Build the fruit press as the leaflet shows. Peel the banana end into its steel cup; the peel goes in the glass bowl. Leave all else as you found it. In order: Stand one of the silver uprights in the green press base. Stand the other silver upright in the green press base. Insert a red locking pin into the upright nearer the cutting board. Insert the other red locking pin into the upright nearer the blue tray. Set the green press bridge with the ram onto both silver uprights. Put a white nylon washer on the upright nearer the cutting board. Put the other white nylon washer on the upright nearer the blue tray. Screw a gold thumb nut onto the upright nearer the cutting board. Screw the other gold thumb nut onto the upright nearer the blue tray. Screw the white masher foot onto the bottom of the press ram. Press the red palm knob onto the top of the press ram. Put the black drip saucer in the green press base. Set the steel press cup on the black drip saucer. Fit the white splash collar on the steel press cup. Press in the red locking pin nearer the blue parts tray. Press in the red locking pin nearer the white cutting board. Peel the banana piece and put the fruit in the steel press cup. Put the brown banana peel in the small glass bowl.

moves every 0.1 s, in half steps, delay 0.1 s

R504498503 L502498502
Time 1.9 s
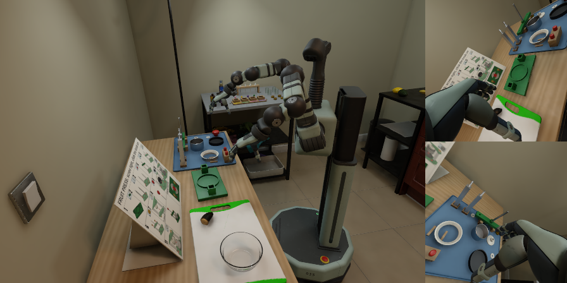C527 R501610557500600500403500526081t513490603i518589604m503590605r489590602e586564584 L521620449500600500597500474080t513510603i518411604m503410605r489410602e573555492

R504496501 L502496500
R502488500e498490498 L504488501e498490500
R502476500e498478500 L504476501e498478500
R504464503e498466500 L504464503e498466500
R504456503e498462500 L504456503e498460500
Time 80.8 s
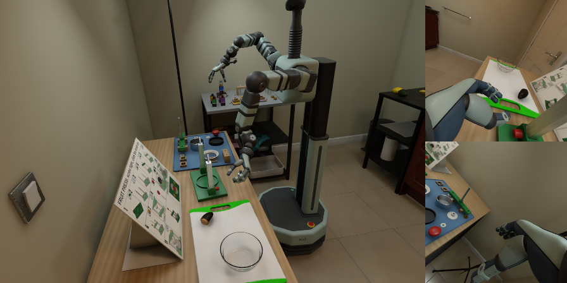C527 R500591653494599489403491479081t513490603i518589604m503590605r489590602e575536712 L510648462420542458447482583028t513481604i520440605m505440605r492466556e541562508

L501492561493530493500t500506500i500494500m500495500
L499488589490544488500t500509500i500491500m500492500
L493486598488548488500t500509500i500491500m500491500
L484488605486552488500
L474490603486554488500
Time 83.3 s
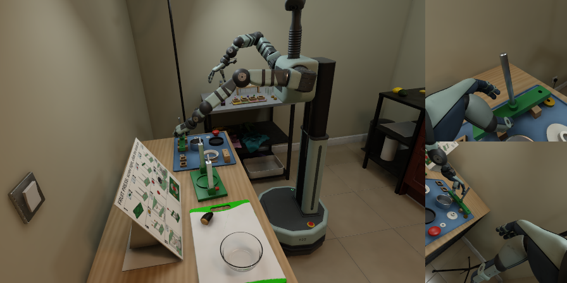C527 R500591654494599489403492479081t513490603i518589604m503590605r489590602e575537712 L444647570495584554599499511049t512492604i520430605m505429605r492466556e530569550

L502494500
hold
hold
hold
hold
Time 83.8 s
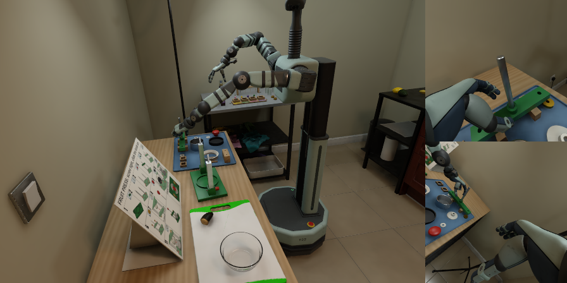C527 R500591654494599489403491479081t513490603i518589604m503590605r489590602e575537712 L444647571494584554599500511049t512492604i520430605m505429605r492466556e530569550

L503498496
hold
hold
hold
hold
L499522506
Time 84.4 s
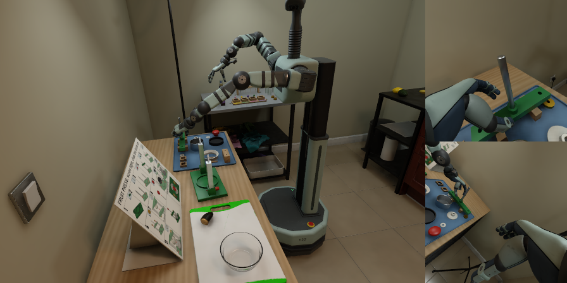C527 R500591654494599489403491479081t513490603i518589604m503590605r489590602e575537712 L444647570494584554599500511049t512492604i520430605m505429605r492466556e530569550

L498546514502498500500
L497554518502496500500
L497544518
L501534518
L504524515
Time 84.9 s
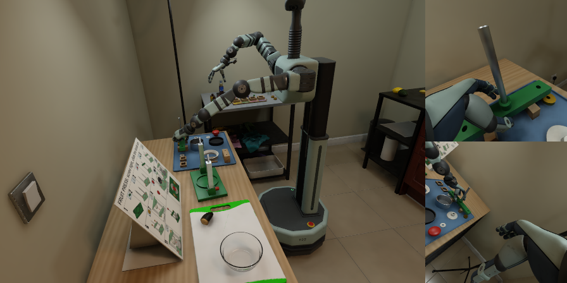C527 R500591654494599489403492479081t513490603i518589604m503590605r489590602e575537712 L442659575493584554599500512049t512492604i520430605m505429605r492466556e530582550

L503510509
hold
hold
hold
Lt500495500i500504500m500504500
Lt500494500i500505500m500505500
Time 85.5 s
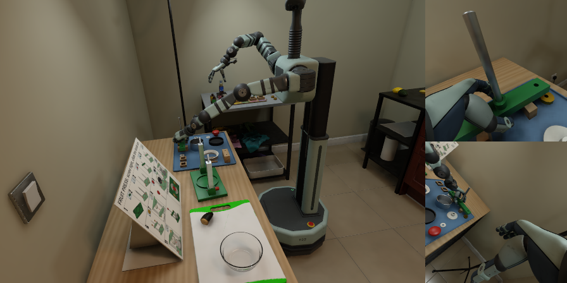C527 R500591654494599489403491479081t513490603i518589604m503590605r489590602e575537712 L442660576493584554599500512046t512490604i520431605m505431605r492466555e531584550

Lt500494500i500505500m500505500
Lt500496500i500505500m500505500
Lt500496500i500505500m500505500
Lt500496500i500505500m500505500
Li500505500m500505500
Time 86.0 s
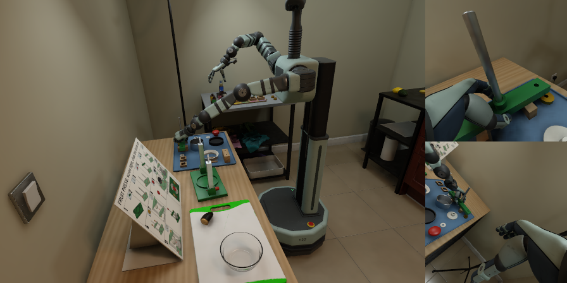C527 R500591654494599489403491479081t513490603i518589604m503590605r489590602e575537712 L442660576493584554599500512033t513484604i520438605m505438605r492466555e531584550

Lt500501500i500505500m500505500
Lt500502500i500505500m500505500
Li499500500m500503500
Lt501484497i499505499m500506498r500500499
Lt503469491i498512496m500511495r500500498
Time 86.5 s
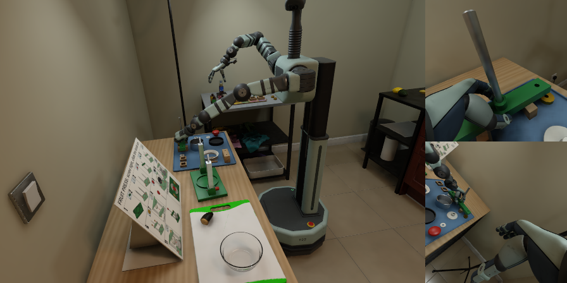C527 R500591654494599489403492479081t513490603i518589604m503590605r489590602e575537712 L442660576493584554599500512029t513485604i520443605m505443606r492466555e531584550

Lt504460484i498518494m499516492r500500497
Lt504462484
Lt504461483i498519493m499518492r500500498
Lr500500498
Lr500500498
Lr500500498
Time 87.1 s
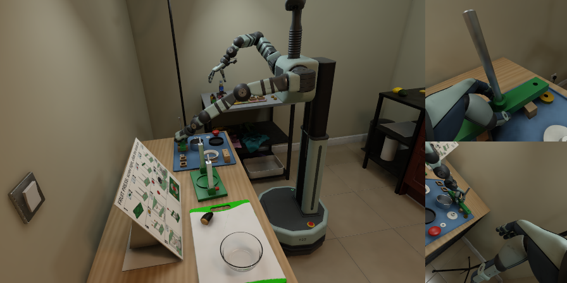C527 R500591654494599489403491479081t513490603i518589604m503590605r489590602e575537712 L442660576493584554599500512025t513482604i519443605m506444605r492466551e531584550

hold
L504490499r500500498
L504474499
L504452499t503464485i498518494m499516493r500499498
L504436499t504463484m499517492
L507430483t505462483i498519493m499518491
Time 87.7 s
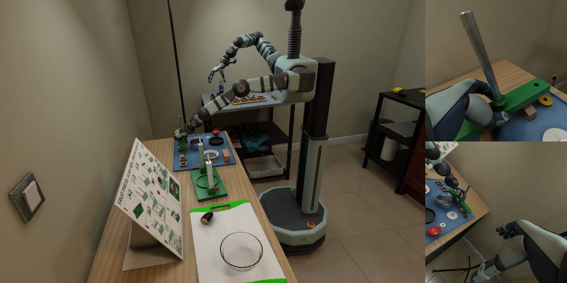C527 R500591654494599489403492479081t513490603i518589604m503590605r489590602e575537712 L442653576493584554599500513026t512482604i519443605m506443605r492465548e530575552

L511432455r500499499
L513436425500498500500
L518448408500496500500
L523454402
L529456401500498500500
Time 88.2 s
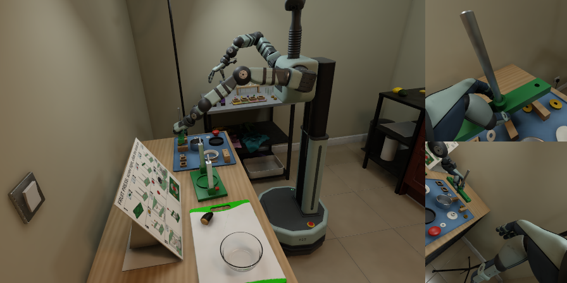C527 R500591653494599489403492479081t513490603i518589604m503590605r489590602e575537712 L445639558492584554599500515025t512482604i519444605m507443605r492464547e531560545

L533458404500498500500
L535458404
L537458404500498500500
L539458403500498500500
L541460405500498500500
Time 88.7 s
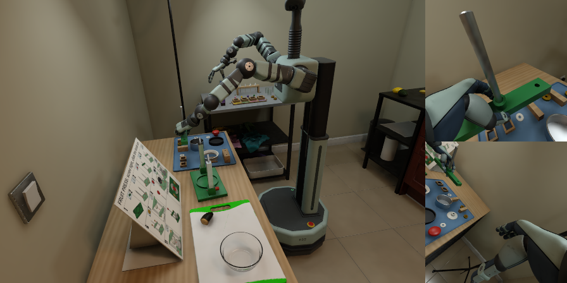C527 R500591653494599489403492479081t513490603i518589604m503590605r489590602e575537712 L454629534491584554599500517025t511482604i519444605m507443605r492464547e535551532

L543460405500498500500
L546462408500498500500t507462483m498519491
L548462408500498500500
L550462409500496500500e522490451
L550462411
